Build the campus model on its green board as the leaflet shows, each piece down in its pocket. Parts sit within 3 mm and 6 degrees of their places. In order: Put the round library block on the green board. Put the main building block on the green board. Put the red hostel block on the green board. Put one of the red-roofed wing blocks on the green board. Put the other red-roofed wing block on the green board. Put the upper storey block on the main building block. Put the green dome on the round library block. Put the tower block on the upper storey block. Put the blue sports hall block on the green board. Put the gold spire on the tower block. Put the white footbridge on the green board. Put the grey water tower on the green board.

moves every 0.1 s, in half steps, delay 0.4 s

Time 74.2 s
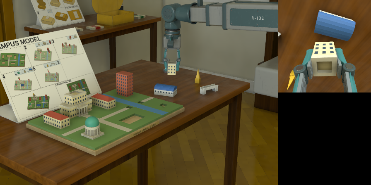C519 R528632708501600501401501513033e548574692

R396474417498520500500
R396480417498520500500
R394484418498518500500
R394486418500518500500
R394488418500520500500
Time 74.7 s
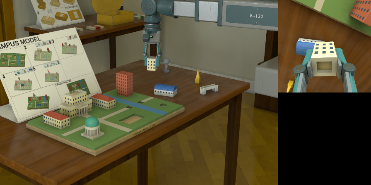C519 R507624691500600501404500527033e529567679

R396488417500520500500
R396490417498520502500
R394490418498520502500
R394490418498520502500
R394490418500518500500
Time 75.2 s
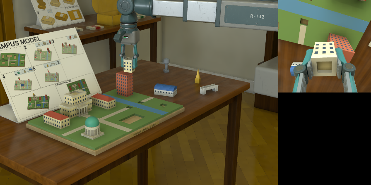C519 R484621673501600501409500540033e507564664

R394492418500518500500
R394496418500518500500
R398506419498520500500
R403516425498518500500
R421532438500516502500
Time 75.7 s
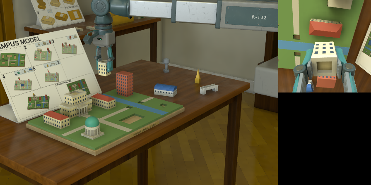C519 R462618655500600500415500553033e486562650

R439542454500510502500
R466544472
R484538486
R495526495500502500500
R500512500
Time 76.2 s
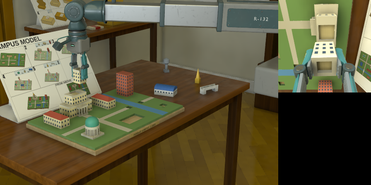C519 R443623639500600500423500563033e467566637

hold
hold
R500504502
R500510502498498498500
R500516502
